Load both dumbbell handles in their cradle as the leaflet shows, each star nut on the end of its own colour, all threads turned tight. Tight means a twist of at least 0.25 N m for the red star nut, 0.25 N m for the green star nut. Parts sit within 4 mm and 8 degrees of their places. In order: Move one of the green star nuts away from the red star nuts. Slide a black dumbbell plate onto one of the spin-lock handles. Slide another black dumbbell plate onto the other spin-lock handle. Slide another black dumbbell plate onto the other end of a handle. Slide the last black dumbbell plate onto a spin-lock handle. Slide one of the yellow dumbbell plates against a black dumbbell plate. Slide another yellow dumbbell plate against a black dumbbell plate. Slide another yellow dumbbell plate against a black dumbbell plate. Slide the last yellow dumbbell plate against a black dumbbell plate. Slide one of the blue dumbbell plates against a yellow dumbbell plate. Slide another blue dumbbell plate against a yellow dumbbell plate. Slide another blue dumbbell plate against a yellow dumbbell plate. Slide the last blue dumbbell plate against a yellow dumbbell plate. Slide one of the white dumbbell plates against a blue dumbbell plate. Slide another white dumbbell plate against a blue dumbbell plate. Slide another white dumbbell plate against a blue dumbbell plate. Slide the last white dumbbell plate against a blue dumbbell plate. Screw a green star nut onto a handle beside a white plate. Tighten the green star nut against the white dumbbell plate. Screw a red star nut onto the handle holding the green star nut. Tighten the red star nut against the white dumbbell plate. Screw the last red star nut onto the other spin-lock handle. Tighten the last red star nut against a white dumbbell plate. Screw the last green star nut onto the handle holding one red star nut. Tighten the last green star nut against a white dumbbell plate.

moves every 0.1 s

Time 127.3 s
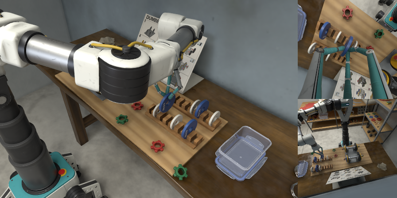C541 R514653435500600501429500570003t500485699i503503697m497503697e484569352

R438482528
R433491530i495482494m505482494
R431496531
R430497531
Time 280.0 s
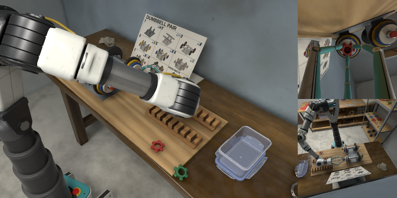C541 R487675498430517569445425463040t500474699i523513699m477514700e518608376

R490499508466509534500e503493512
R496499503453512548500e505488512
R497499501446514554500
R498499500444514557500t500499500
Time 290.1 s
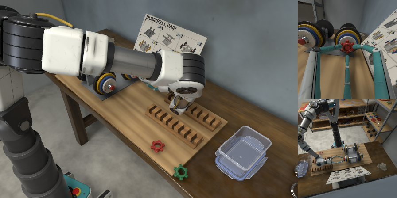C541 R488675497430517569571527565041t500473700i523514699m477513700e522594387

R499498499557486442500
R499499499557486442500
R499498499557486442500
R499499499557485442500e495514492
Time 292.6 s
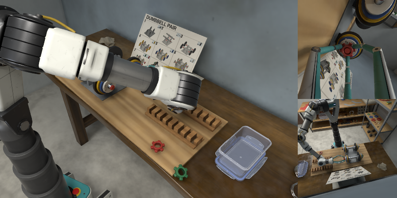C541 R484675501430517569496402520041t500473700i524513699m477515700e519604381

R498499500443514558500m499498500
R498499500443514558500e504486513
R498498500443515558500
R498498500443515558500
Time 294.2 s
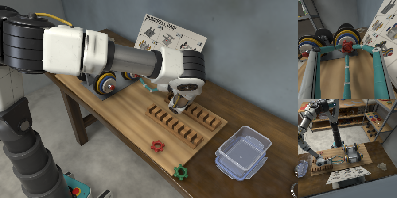C541 R487675498430517570565556551041t500473700i522514700m477513699e522593388

R499499499556486443500
R499498500557486442500
R498498499557486442500e496514490
R499498499557485442500
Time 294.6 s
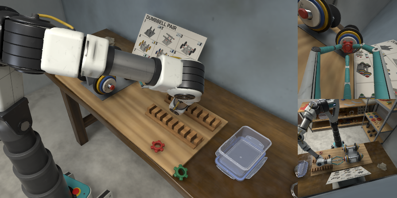C541 R487675498430517570565473571041t500473700i523513700m477513699e521598384

R499499499557485442500
R499499500557485442500
R498499500557486442500
R499498500557486442500e495514492
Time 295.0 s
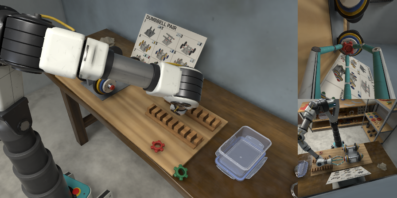C541 R487676498430517569516409539041t500473700i523513700m477513699e520602381

R499498499557486442500
R499498499556486443500
R499499499546489453500
R498499501535492465500
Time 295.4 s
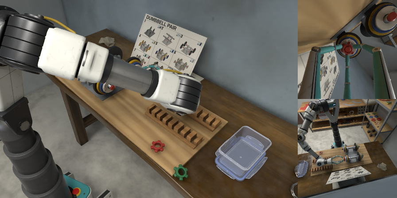C541 R487675498430517569458412479041t500473700i523513700m477513699e518606378

R492499506520495479500
R486499512507498492500
R486498512487503513500e499498512
R490498508468508533500e502493513
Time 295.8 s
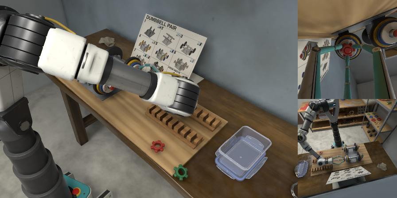C541 R484676500430517569447422466041t500473700i523513700m476514699e517608379

R495498503453512548500e505488514
R497499501446514555500
R498499500444514557500
R498499500443514557500m500498500
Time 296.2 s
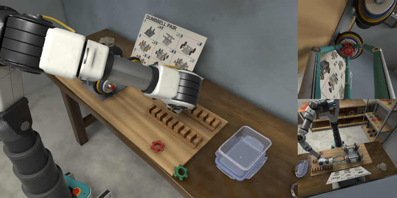C541 R484675501430517569496402520041t500473700i524513700m477515699e519604382

R498498500443514558500
R498498500443515558500e504486513
R498499500443515558500
R498499500443515558500m500498500
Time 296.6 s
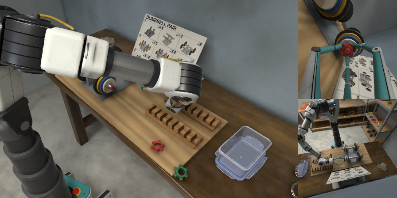C541 R483675501430517570553447566041t500473700i524513700m477514700e520599385

R498499500443514558500t500501499
R498499500443514558500m500498500
R499499500443514558500i499501500e501486517
R499498500444514556500
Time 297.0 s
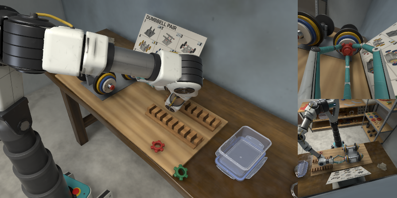C541 R483675502430517569571532563041t500474699i524513700m477514700e521596389

R499498500453512547500t500500501m500498500
R499498499465509535500
R499499499479505521500i498501500
hold
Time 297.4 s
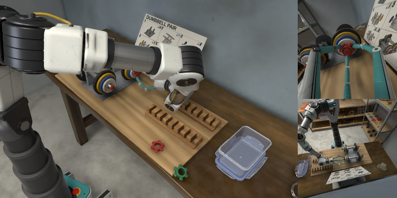C541 R483675502430517569551581531041t500473700i524513700m477513700e521592393

hold
Ri498501499
hold
hold
R505498493t500498499i499502499m499500499
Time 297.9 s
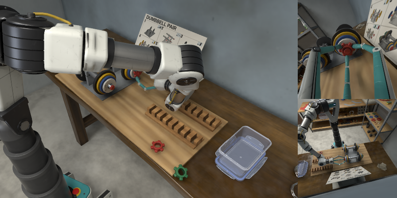C541 R483676502430517569548583528041t500473700i524513699m477513700e521592393

R511498487503500497500t500500499i498501499m500500499
R511499486516496483500i498501500
R507499490532492467500t500502500i498499500m503499500
R502498496545489455500t500510498i489492497m513493497e499511490
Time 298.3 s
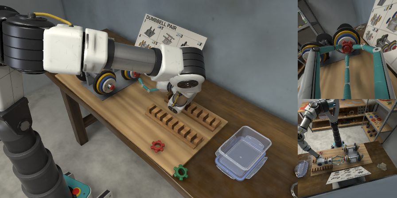C541 R486675498430518569558571540040t500473699i522514699m477512699e522592390

R500499499551487449500t500500501i501499501m500501501
R499499499553487446500t500497501
R499499499553486445500
R498499499553486445500
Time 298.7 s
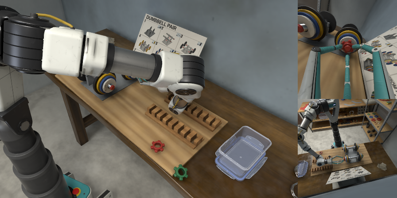C541 R487676498430518570571501571039t500474700i522513700m478513700e522596386

R499498500554486445500e496513492
R499498500554486446500m499500500
R499498500552487447500
R499498499543489457500
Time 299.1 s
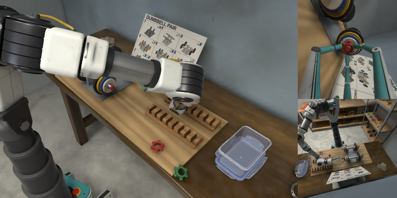C541 R487675498430517569538427557040t500473700i523513700m477513700e521600383

R498499500532492468500
R492499506519495481500
R486499512507499493500
R486499512487504513500
